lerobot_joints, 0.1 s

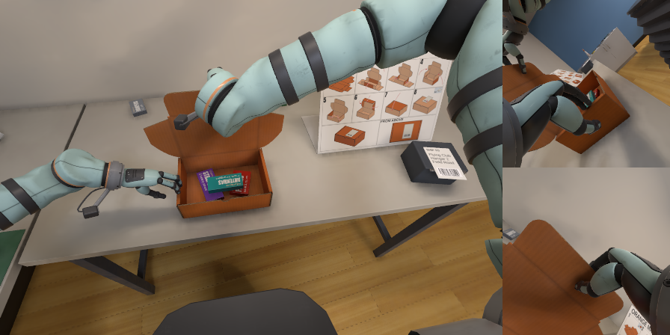R joints 110 37 -101 108 62 -91 141, 550 -5 267, 47 0 -88, 88 0 47, 0, tips 13 29 104, 17 41 105, 3 42 104. L joints 42 61 -54 97 -67 51 91, 434 146 81, 3 -39 -92, -7 92 -39, 31, tips 13 -18 104, 18 -61 105, 3 -62 105. Torso joints 287. Base. Head -8 49. Camera 110 -10 587, 59 -10 -80, -15 -99 1
{"right_j1.pos": 110.4, "right_j2.pos": 36.9, "right_j3.pos": -101.0, "right_j4.pos": 108.3, "right_j5.pos": 62.1, "right_j6.pos": -91.4, "right_j7.pos": 140.7, "right_grip.pos": 0, "right_thumb_x.pos": 12.7, "right_thumb_y.pos": 29.3, "right_thumb_z.pos": 104.4, "right_index_x.pos": 17.1, "right_index_y.pos": 41.3, "right_index_z.pos": 105.0, "right_middle_x.pos": 3.3, "right_middle_y.pos": 42.0, "right_middle_z.pos": 104.4, "left_j1.pos": 42.3, "left_j2.pos": 60.9, "left_j3.pos": -54.2, "left_j4.pos": 97.5, "left_j5.pos": -67.0, "left_j6.pos": 51.2, "left_j7.pos": 90.6, "left_grip.pos": 38, "left_thumb_x.pos": 12.8, "left_thumb_y.pos": -18.2, "left_thumb_z.pos": 104.3, "left_index_x.pos": 17.7, "left_index_y.pos": -60.8, "left_index_z.pos": 105.2, "left_middle_x.pos": 3.2, "left_middle_y.pos": -62.2, "left_middle_z.pos": 104.9, "t1.pos": 286.8, "forward.pos": 0.0, "left.pos": 0.0, "turn_left.pos": 0.0, "pan.pos": -8.5, "tilt.pos": 48.5}

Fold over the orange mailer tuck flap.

{"right_j1.pos": 109.3, "right_j2.pos": 34.8, "right_j3.pos": -104.2, "right_j4.pos": 111.9, "right_j5.pos": 55.2, "right_j6.pos": -102.1, "right_j7.pos": 152.4, "right_grip.pos": 0, "right_thumb_x.pos": 15.8, "right_thumb_y.pos": 53.0, "right_thumb_z.pos": 93.6, "right_index_x.pos": 16.5, "right_index_y.pos": 27.1, "right_index_z.pos": 98.1, "right_middle_x.pos": 4.3, "right_middle_y.pos": 36.5, "right_middle_z.pos": 101.2, "left_j1.pos": 42.8, "left_j2.pos": 60.6, "left_j3.pos": -55.1, "left_j4.pos": 97.1, "left_j5.pos": -67.9, "left_j6.pos": 51.1, "left_j7.pos": 91.3, "left_grip.pos": 35, "left_thumb_x.pos": 13.0, "left_thumb_y.pos": -18.2, "left_thumb_z.pos": 104.3, "left_index_x.pos": 17.7, "left_index_y.pos": -59.4, "left_index_z.pos": 105.2, "left_middle_x.pos": 3.5, "left_middle_y.pos": -57.5, "left_middle_z.pos": 105.8, "t1.pos": 285.3, "forward.pos": 0.0, "left.pos": 0.1, "turn_left.pos": 0.0, "pan.pos": -8.5, "tilt.pos": 48.5}
